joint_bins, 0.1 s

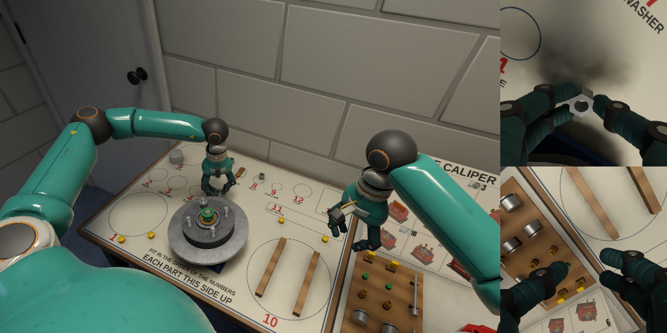R joints 106 86 -46 116 112 -109 5, 424 -267 211, 0 0 -100, 55 84 0, 28, tips 0 -23 145, 12 22 146, -12 22 146. L joints 115 57 -82 94 -83 83 6, 542 124 47, 0 -1 -100, 55 -83 1, 13, tips 0 15 145, 12 -14 146, -12 -16 146. Torso joints 373. Base. Camera 24 -195 710, 68 28 -67, 42 -91 5

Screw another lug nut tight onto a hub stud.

128 128 128 128 128 128 128 57 128 128 128 128 128 128 128 128 128 136 129 132 128 134 138 133 0 128 128 128 128 128 128 128 128 128 128 128 128 128
